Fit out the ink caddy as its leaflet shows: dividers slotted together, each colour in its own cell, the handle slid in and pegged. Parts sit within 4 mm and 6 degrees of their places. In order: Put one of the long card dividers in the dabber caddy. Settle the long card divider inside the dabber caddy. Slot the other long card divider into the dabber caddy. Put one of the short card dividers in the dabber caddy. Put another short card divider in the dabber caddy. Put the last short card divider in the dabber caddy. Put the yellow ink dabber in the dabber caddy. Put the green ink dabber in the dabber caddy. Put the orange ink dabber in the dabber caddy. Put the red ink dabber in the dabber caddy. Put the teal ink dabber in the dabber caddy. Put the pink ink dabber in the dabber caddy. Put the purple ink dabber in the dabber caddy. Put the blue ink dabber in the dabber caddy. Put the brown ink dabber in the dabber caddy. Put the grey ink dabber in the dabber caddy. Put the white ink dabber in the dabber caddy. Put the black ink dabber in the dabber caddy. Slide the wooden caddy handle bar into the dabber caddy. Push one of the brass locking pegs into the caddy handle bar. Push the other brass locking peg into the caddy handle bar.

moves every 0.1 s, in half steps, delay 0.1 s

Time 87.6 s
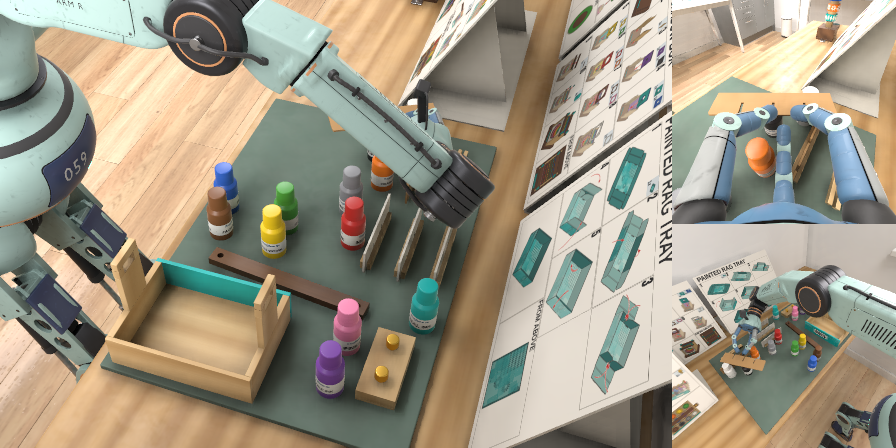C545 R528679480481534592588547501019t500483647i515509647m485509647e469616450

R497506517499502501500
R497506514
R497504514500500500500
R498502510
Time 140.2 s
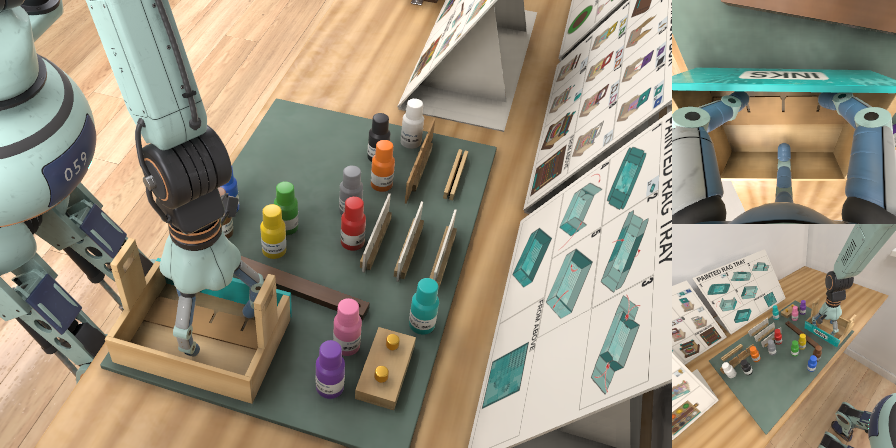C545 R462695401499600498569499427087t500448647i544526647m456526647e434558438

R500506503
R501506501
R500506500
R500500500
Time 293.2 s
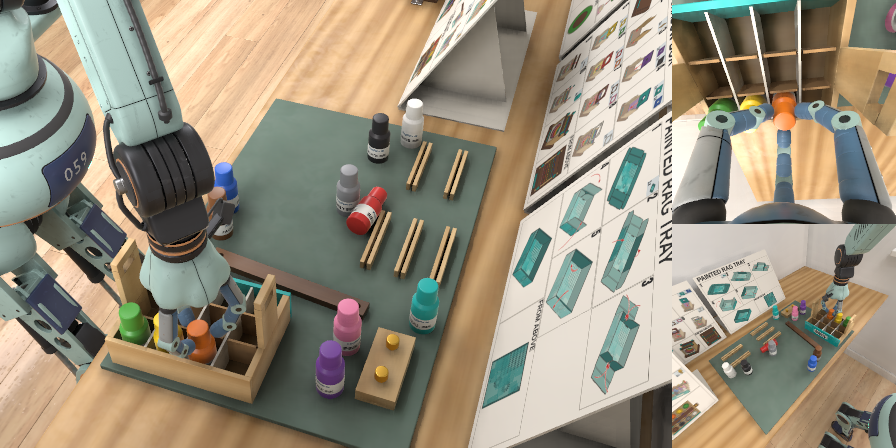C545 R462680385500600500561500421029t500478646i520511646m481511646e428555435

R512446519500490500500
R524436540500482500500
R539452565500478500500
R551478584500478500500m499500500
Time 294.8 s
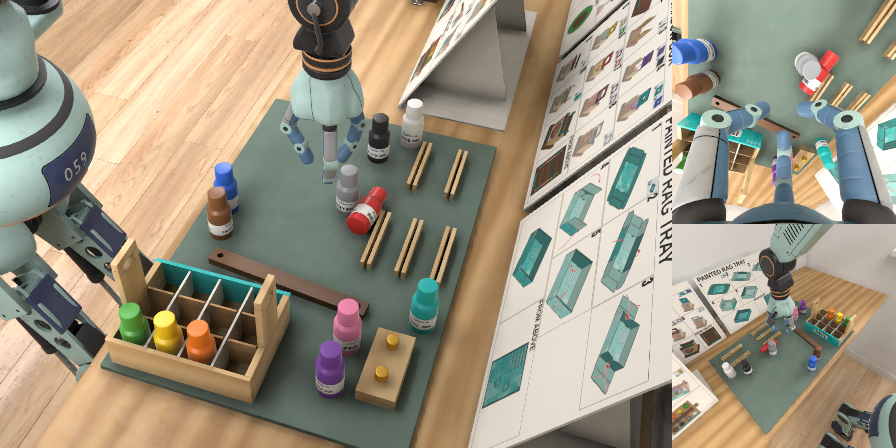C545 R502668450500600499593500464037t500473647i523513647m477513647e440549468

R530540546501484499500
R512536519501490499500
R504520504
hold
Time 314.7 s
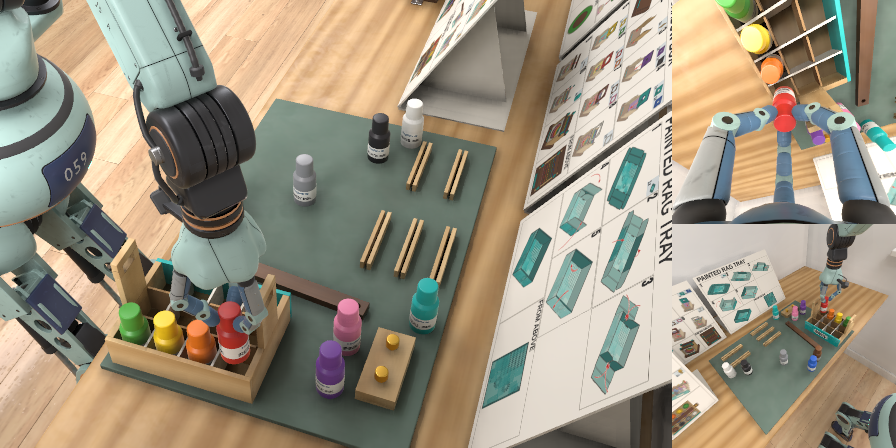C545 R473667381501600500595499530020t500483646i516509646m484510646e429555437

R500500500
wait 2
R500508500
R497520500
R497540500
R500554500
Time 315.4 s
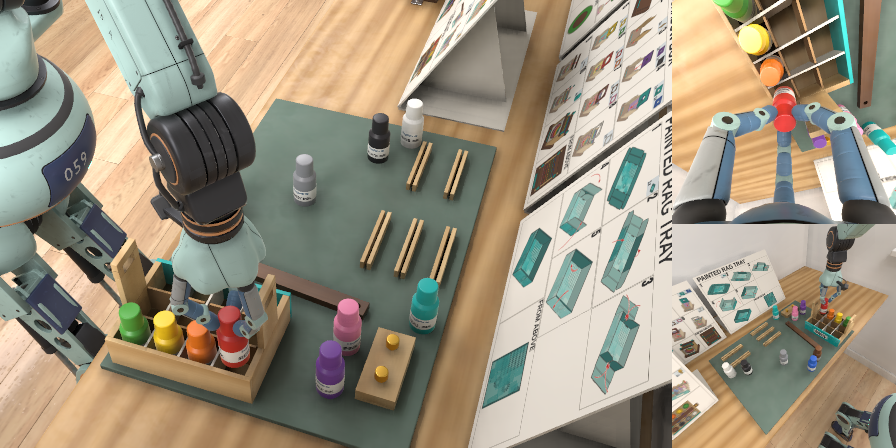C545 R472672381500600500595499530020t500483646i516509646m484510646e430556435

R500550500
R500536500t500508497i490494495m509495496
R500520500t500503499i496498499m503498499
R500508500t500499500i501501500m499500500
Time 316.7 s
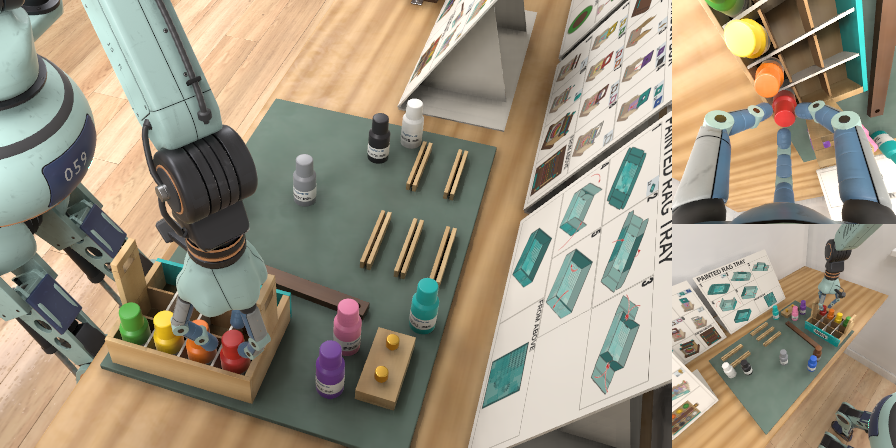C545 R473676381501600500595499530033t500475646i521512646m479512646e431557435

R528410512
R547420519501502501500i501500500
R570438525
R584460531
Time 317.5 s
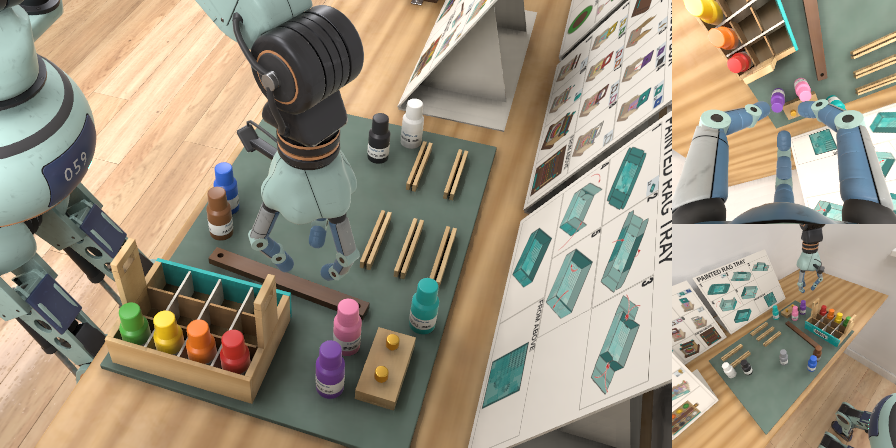C545 R501653392499600500596501528038t500473646i523513646m477513646e440560443

R594508536
R594516536
R587536531500502497500
R574558527
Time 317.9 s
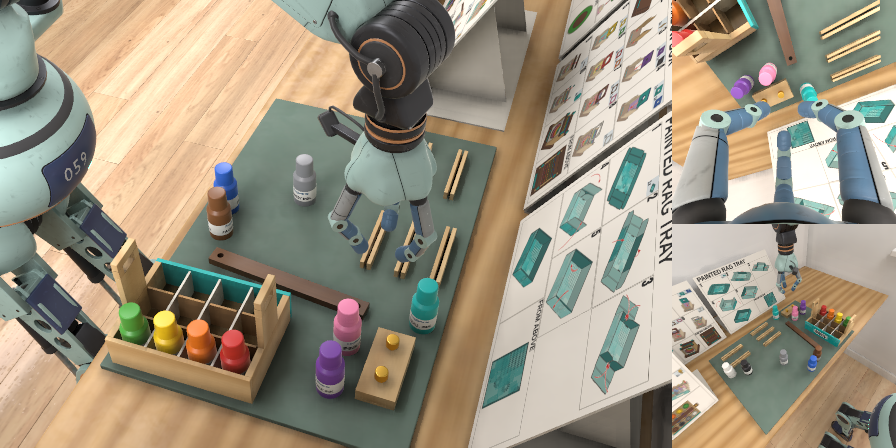C545 R521655399499600500596501528038t500473646i523513646m477513646e452574444

R553576519
R534582512
R517568506500502500500
R507544502
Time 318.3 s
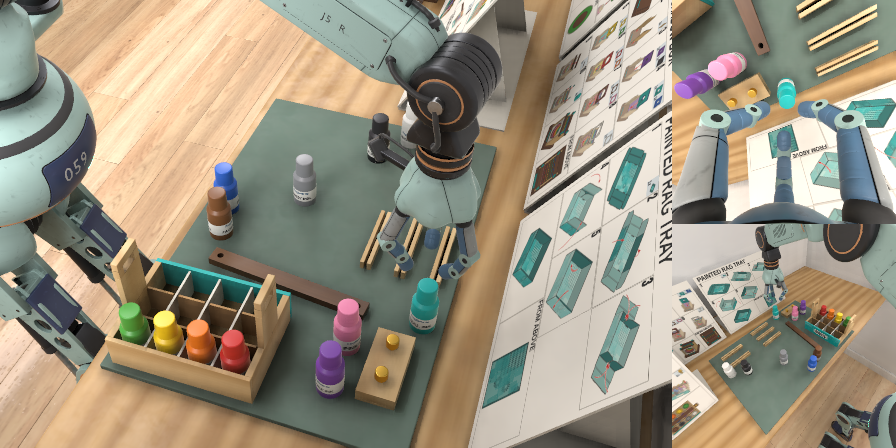C545 R532671403499600500596500527038t500473646i523513646m477513646e459587443

R500522500
hold
hold
R500500500
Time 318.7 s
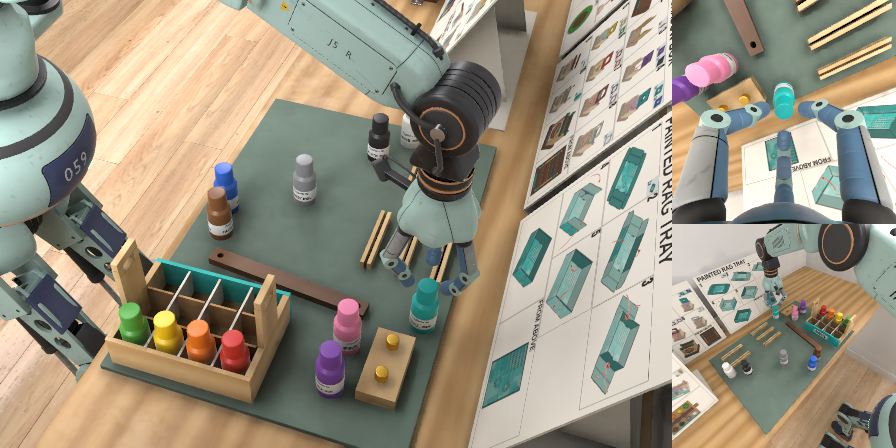C545 R532676403500600500597500526038t500473646i523513646m477513646e459588443

hold
hold
R500514500
R501528499t500503500i497498500m503498500
R500530500t500503499i496498499m504498499
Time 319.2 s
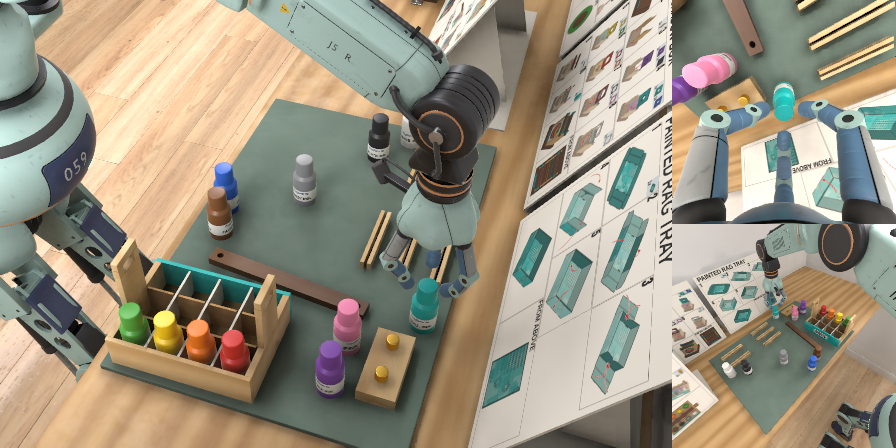C545 R532678403500600500597500526037t500474646i523513646m477513646e460590443

R500524500t500504500i497498500m503498500
R500514500t500504500i496498500m503498500
Rm502499501
R500502500t500504501i496498501m503498501
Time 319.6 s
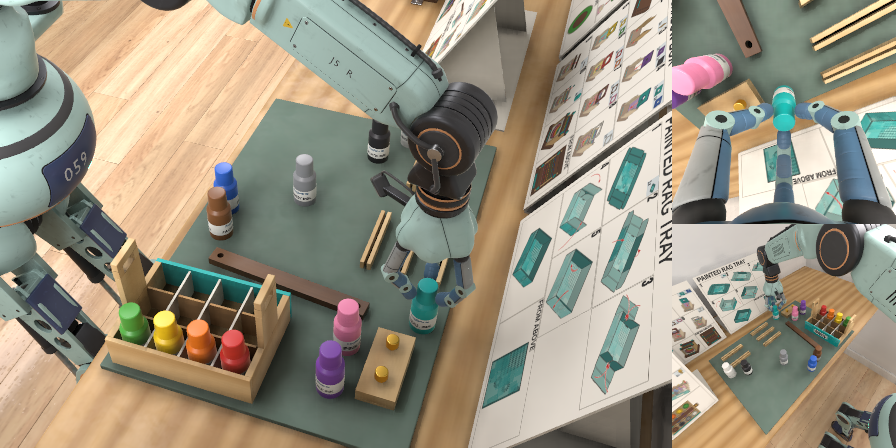C545 R532682403500600500597500526027t500479646i519511646m481511646e460591443

Ri497498500m503498500
Rt500503499i496498498m503498498
Rt500507496i491495495m509495495
R500498500t500509495i489493494m511494494
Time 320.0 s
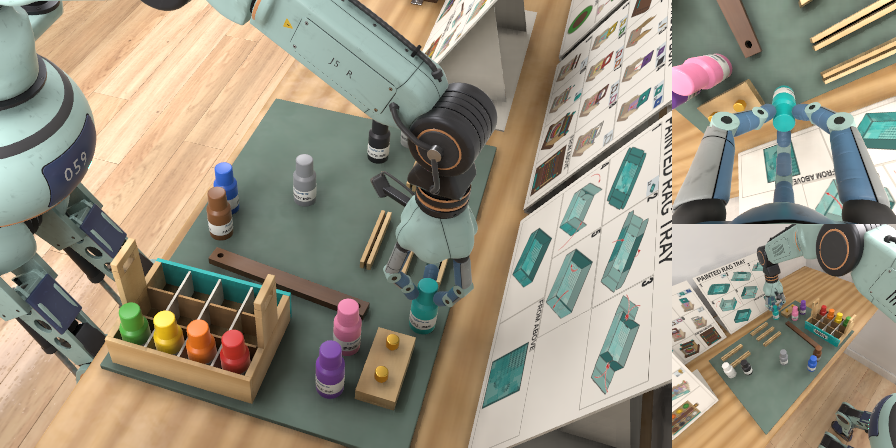C545 R532682403500600500597500526022t500481646i516510646m483510646e460591443

R500482500t500510496i488493494m512493495
R500462500499502499500t500510496i487492493m513493494
R500432500499508499500
R500406500500512500500
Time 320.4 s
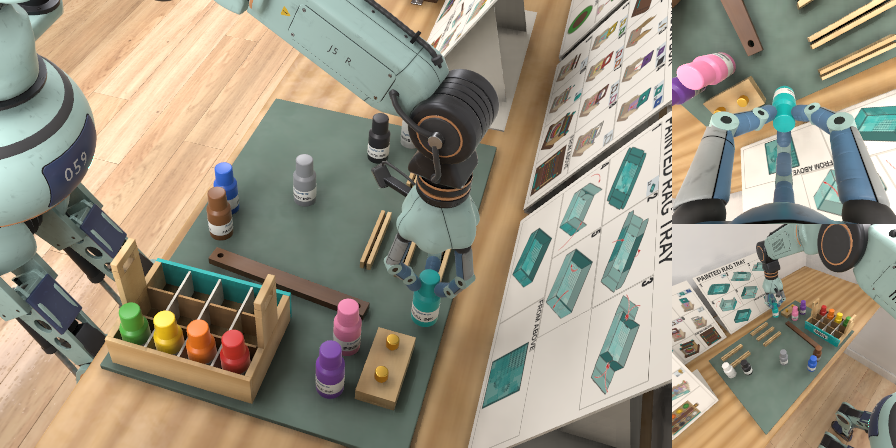C545 R532674403500600499597500524021t500482646i516509646m484509646e459587443

R500392500500512500500t500507497i490494496m509494496
R497392500501514499500t500508496i489494495m510494495
R499390499501514499500t500509496i487493494m512493494
R493398498501514501500t500510496i487492493
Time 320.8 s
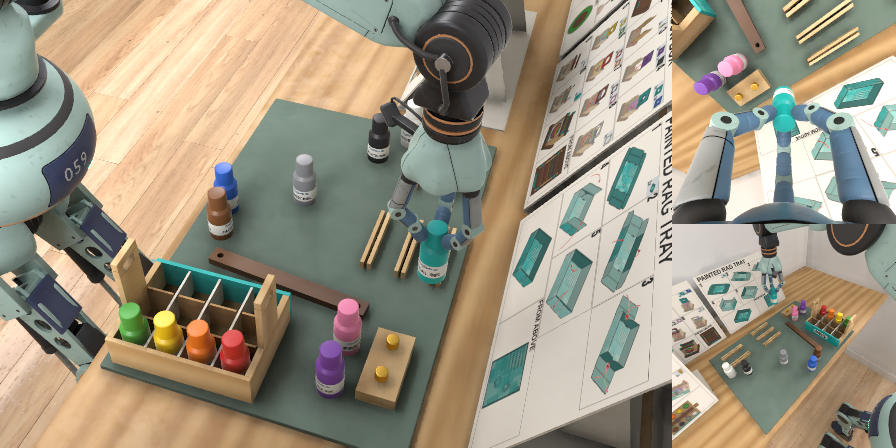C545 R532650403501600500599499514021t500482646i516509646m484509646e455579445

R466422493501514501500t500511495i485491492m514492493
R433452486500516500500
R406476481500516500500
R395492481500514500500i486491492
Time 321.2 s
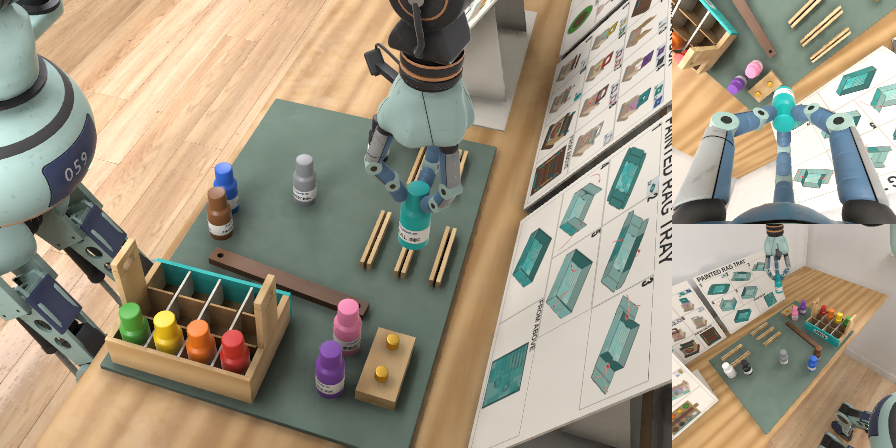C545 R519638400501600500600499502020t500482646i515509646m484509646e445563446

R393500479500514500500
R395500478500514500500
R395498478501514501500
R395500478500514503500
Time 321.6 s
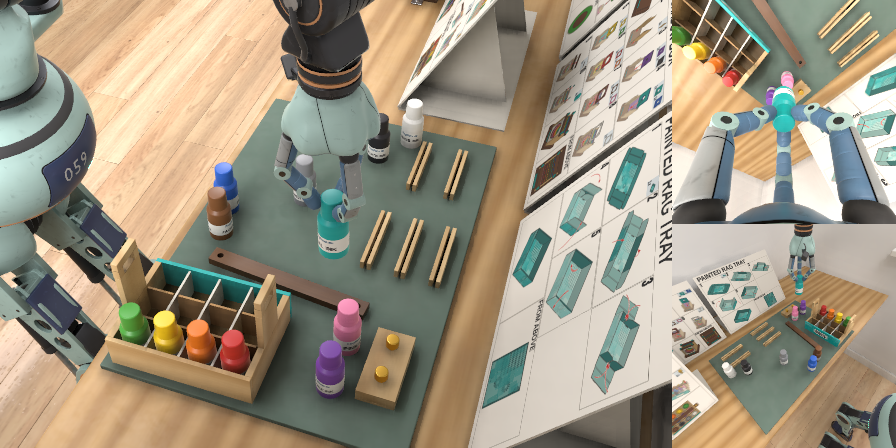C545 R495638396502600500600498491020t500482646i515509646m484509646e431549449

R395504478499514501500
R402514480500514500500
R437550488501516501500
R475588496501516501500
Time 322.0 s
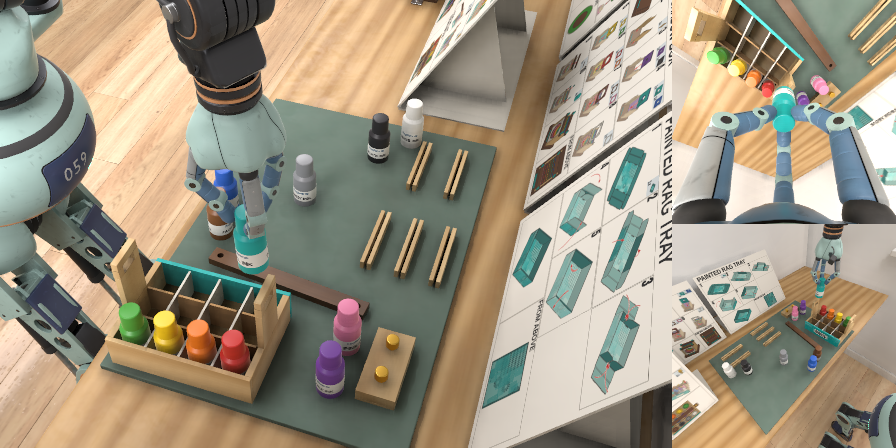C545 R476643392503600500598497480020t500482646i515509646m484509646e422543450

R496606498501514501500
R501600499500512500500
R500578500499510499500
R499548501499506499500
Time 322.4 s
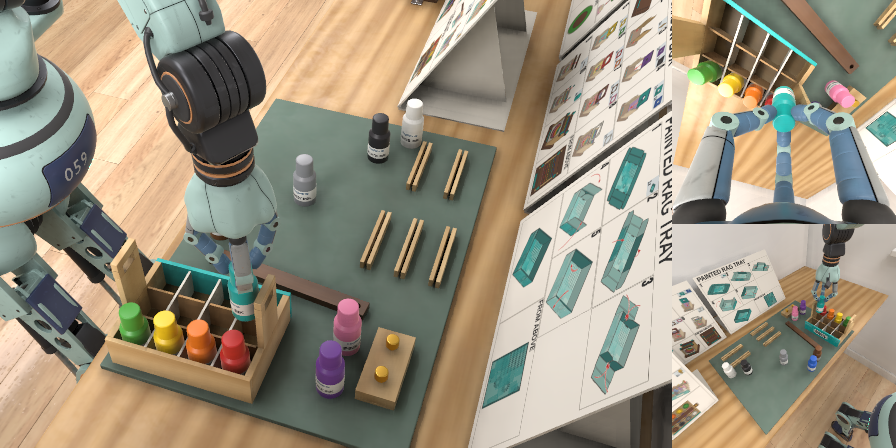C545 R475664392502600500596498471020t500482646i515509646m484509646e428549444

R501522501500504500500
hold
hold
hold
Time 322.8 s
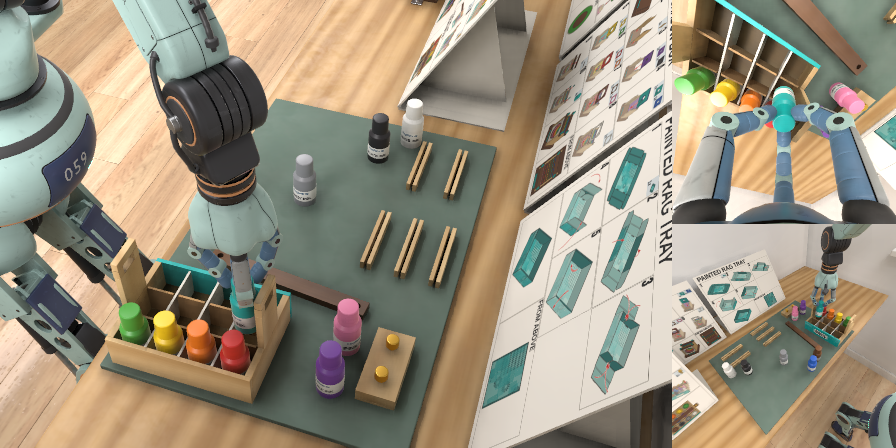C545 R476667392502600500595498469020t500482646i515509646m484509646e429551443

hold
R500510500
R503524500
R503542500
R500554500
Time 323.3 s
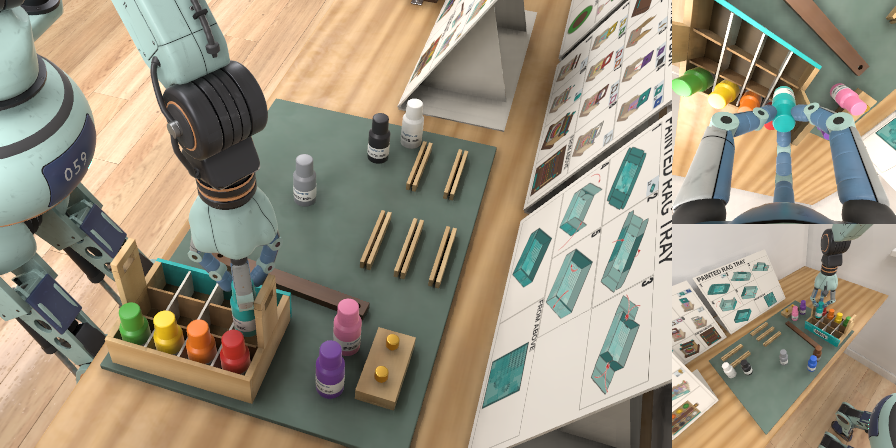C545 R476671392502600500595498469020t500482646i515509646m484509646e431553441

R500548500
R500536500t500508496i490493494m510494495
R500520500t500503499i496498499m504498499
R500508500t500499500i501501500m499501500
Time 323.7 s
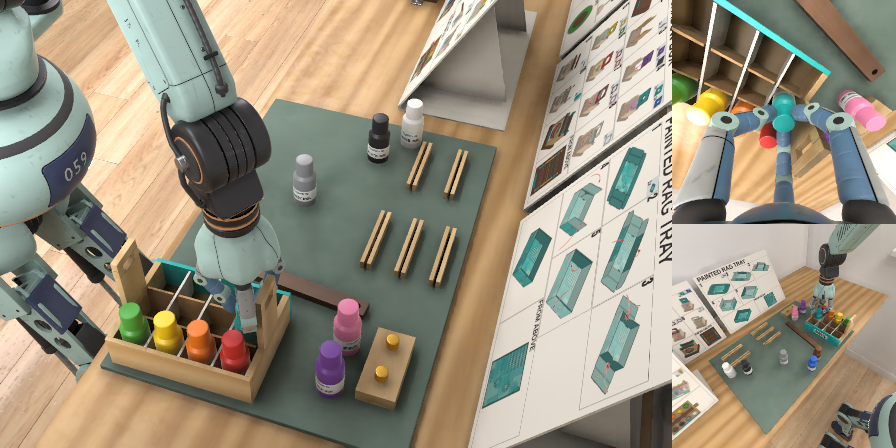C545 R476680392502600500595498469021t500482646i516509646m484509646e433557438

R500502500t500497500i503502500m497502500
Rt500497500
Rm498501500
hold
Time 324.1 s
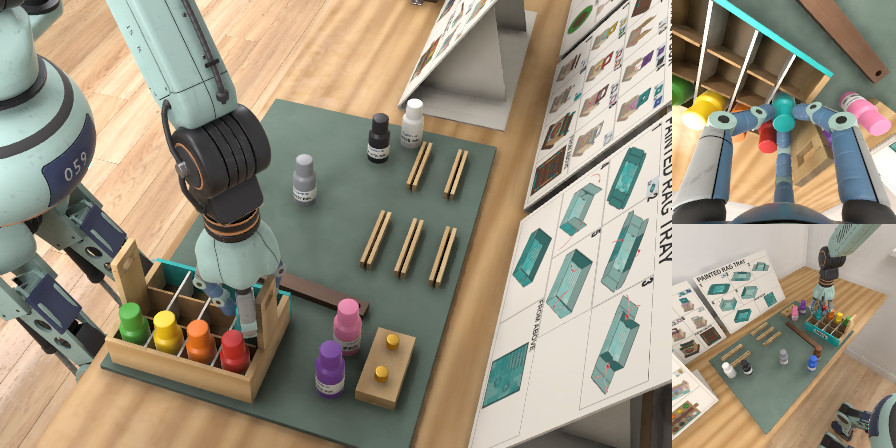C545 R476681392502600500595498469026t500479646i518510646m481510646e434557438

R500498500t500499500
R500484500
R500464500t500497500i504502500m497502500
R500436500499498501500t500496500m496502500
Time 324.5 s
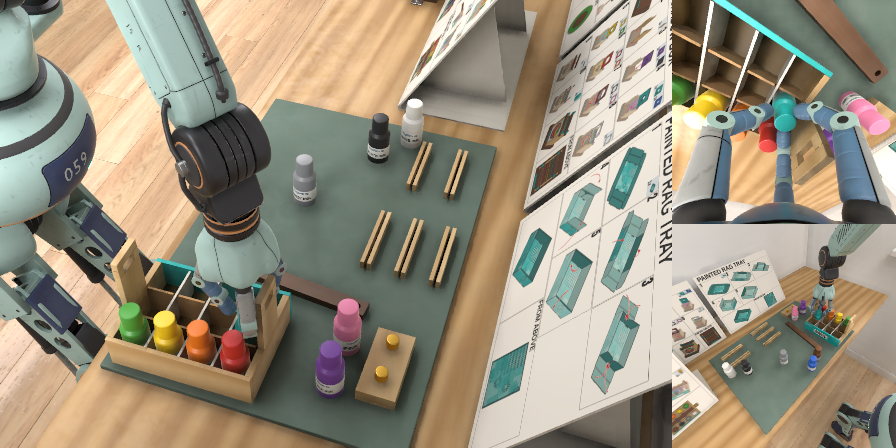C545 R476678392502600500595498469028t500477646i519511646m480511646e432555440

R501414501m497502500
R508402503
R520404503501498501500
R551436505
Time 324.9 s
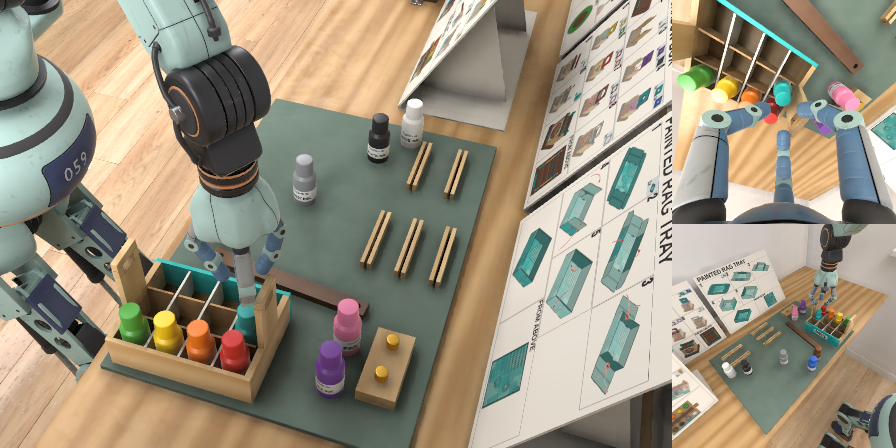C545 R477659392502600499596498470036t500474646i522513646m477513646e427548446

R585470506501498501500
R603494508501498501500
R604504509500498500500
R587530509500498500500
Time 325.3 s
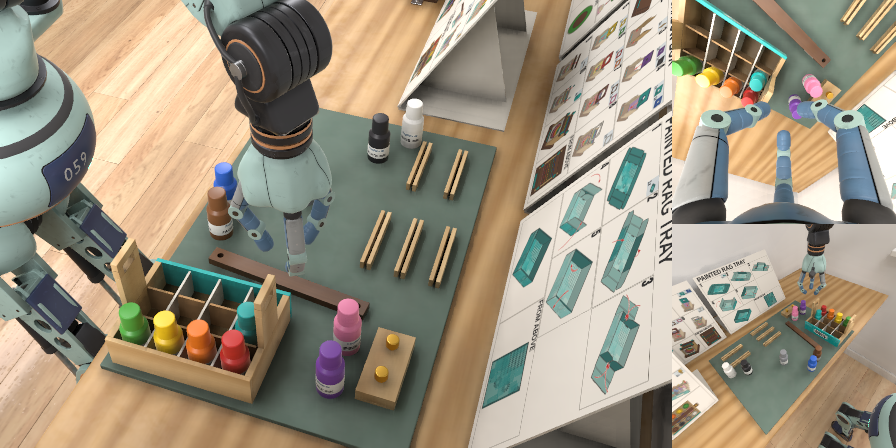C545 R495653394500600500596499472036t500474646i523513646m477513646e436555445

R566560506500498500500
R537584501
R513590499499498499500
R500572500
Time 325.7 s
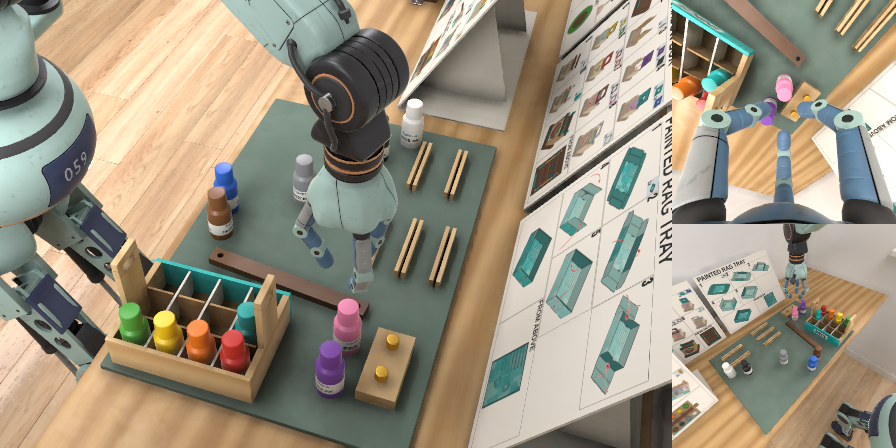C545 R507667394500600500596500473036t500474646i523513646m477513646e445567441

R499548501501498499500
R499522501
hold
hold
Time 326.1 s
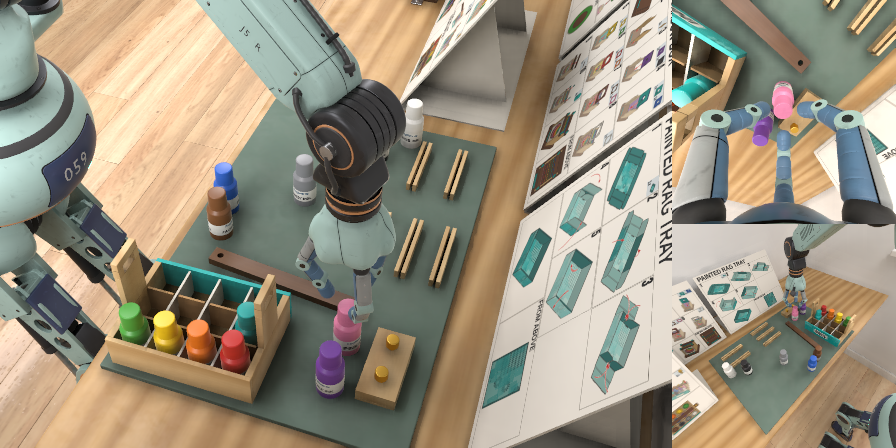C545 R507676395500600500597500474036t500474646i523513646m477513646e447570440

hold
hold
R499516499
R499528499t500503500i498499500m503499500
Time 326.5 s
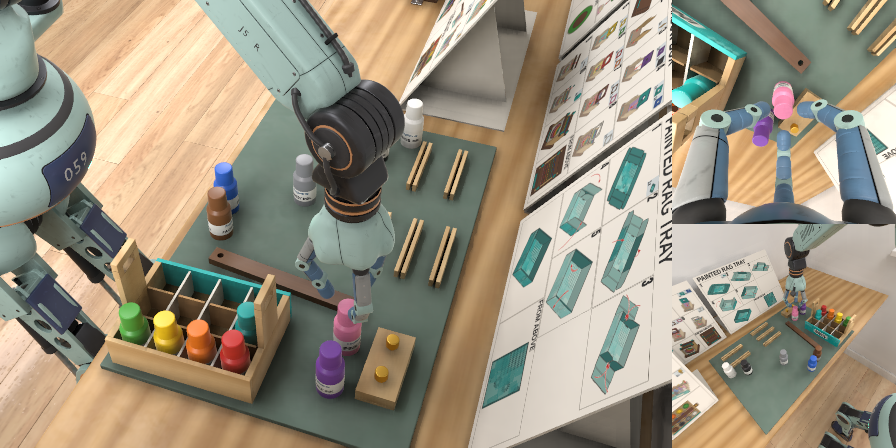C545 R507677395500600500597500474036t500474646i523513646m477513646e447570440

R499530499t500503499i496498499m504498499
R500522500t500504500i497498500m503499500
R500514500t500504501i497498501m503498501
R500506500t500503501i498499501
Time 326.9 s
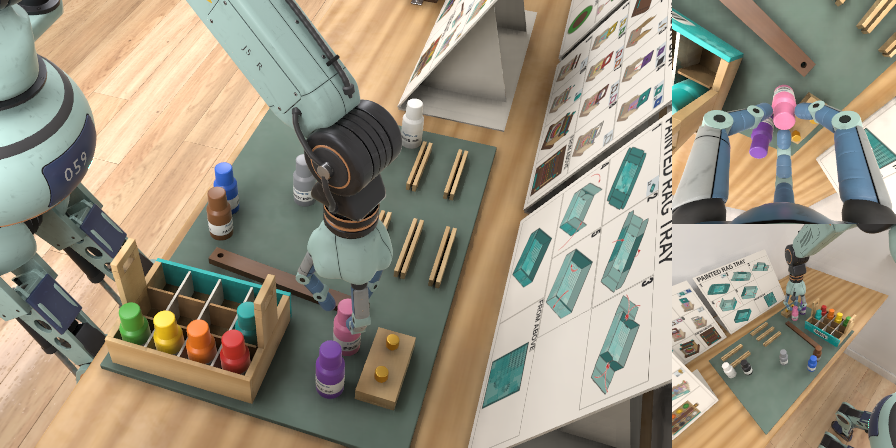C545 R507682394500600500597500474029t500478646i520511646m480511646e448573439

R500502500t500504500i497498500m503498500
Rt500503499i497498499m503498499
Rt500507497i491495496m509495496
Rt500511495i486492493m514492493
R500498500t500513494i484491491m516491491
R500486500t500512495i485492492
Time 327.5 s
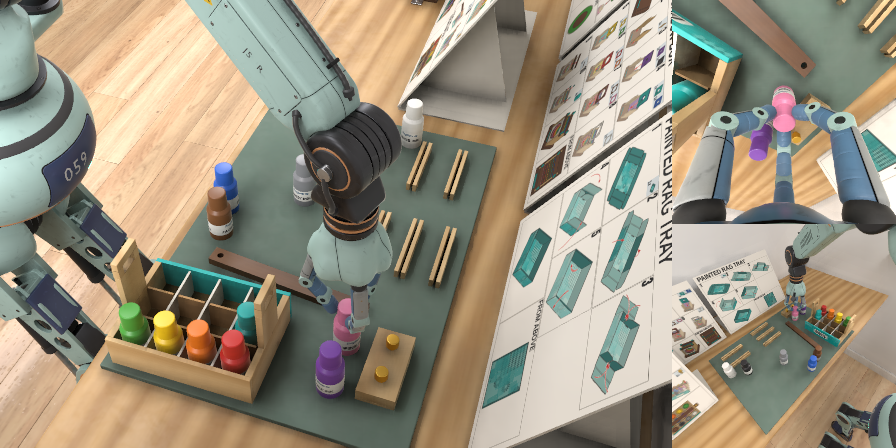C545 R507682394500600500597500474021t500482646i516509646m484509646e448573439

R500468500500498500500m515492492
R500440500499490501500
R499416501499480501500
R494404503500476500500
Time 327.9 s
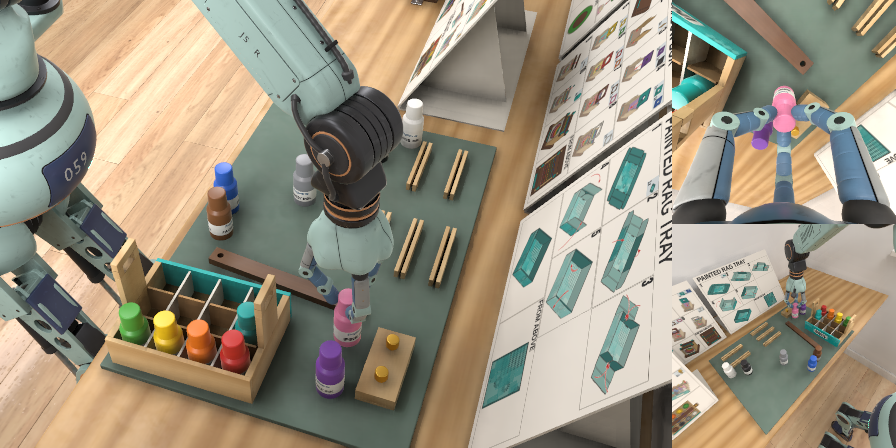C545 R507673394500600500598500479020t500483646i516509646m484509646e445567441

R486402502501474501500
R467408503501470501500
R449420504501468501500
R428438507501468501500
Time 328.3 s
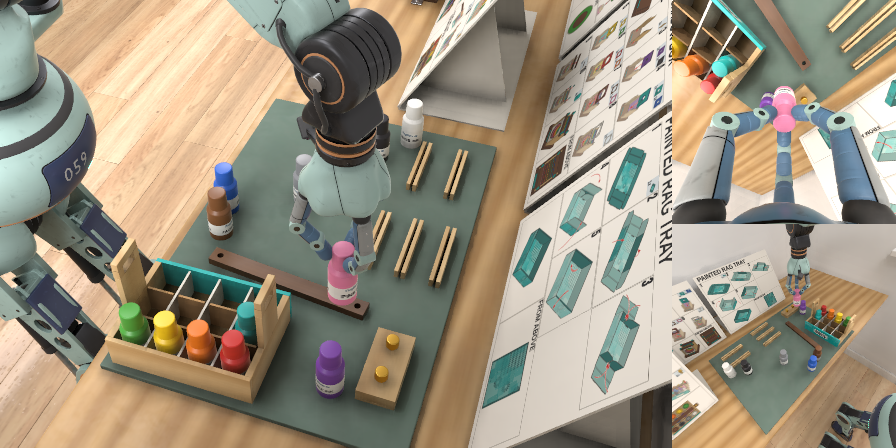C545 R502652395500600500600500501020t500483646i516509646m484509646e437555446

R415460511500470503500
R403480511499472501500
R401494511501474501500
R401498511501476501500
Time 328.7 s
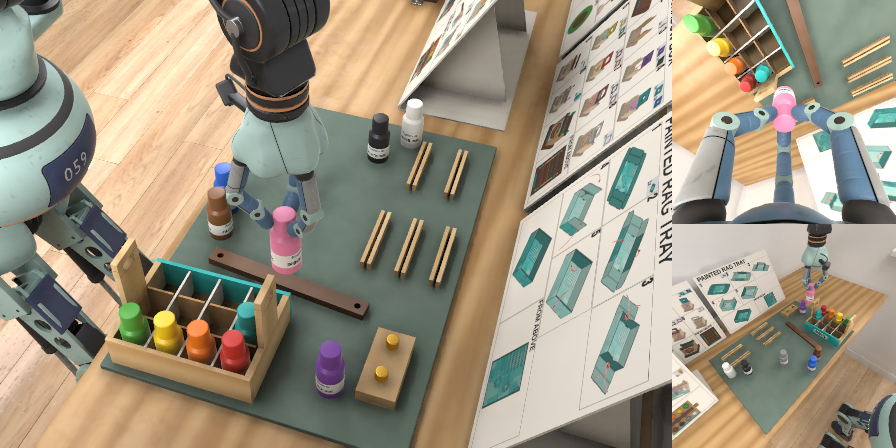C545 R482645397500600500597500523020t500483646i516509646m484509646e424543452

R401500511500476503500
R402508512500474503500
R405518512500472503500
R412538508500470503500
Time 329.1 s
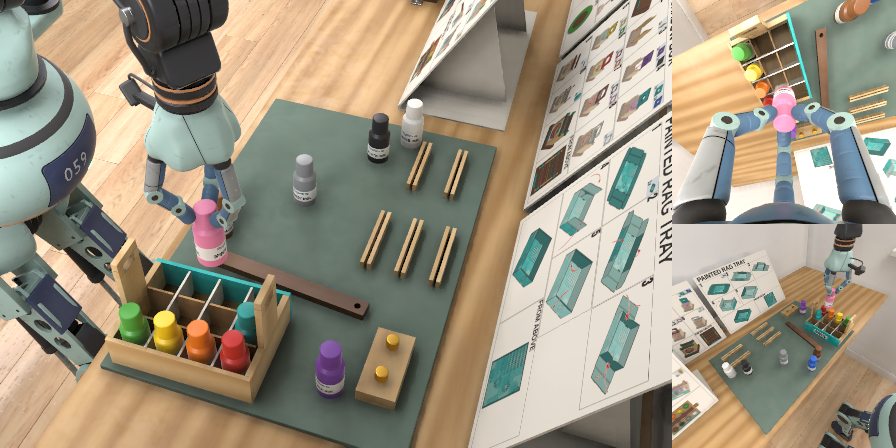C545 R461646400500600500591500542020t500483646i516509646m484509646e413536457

R426556506500468503500
R447574505500470503500
R467578503500474503500
R483564502501480501500
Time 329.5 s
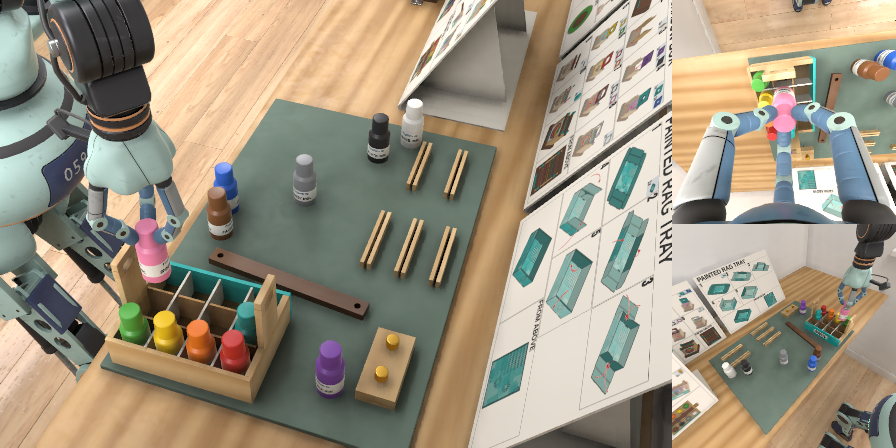C545 R447659402499600500579501561020t500483646i516509646m484509646e413538453

R494542500500488500500
R500520500
hold
hold
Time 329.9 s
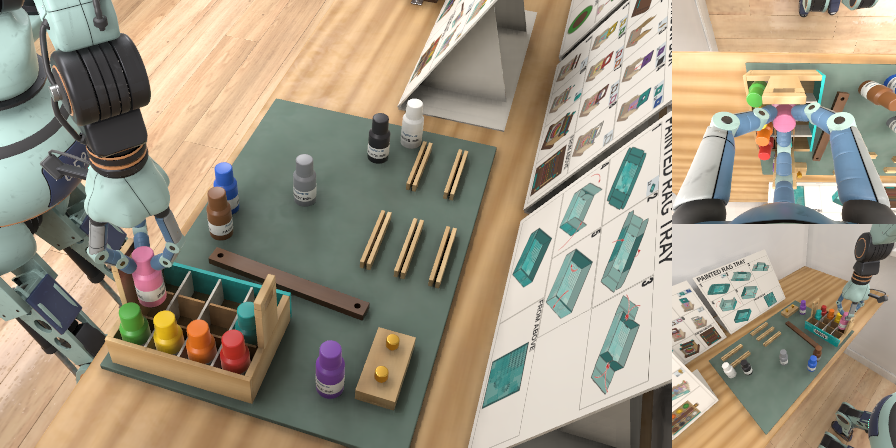C545 R445667402498600500574501567020t500483646i516509646m484509646e416540450

hold
hold
R499510501
R499522501
R499540499
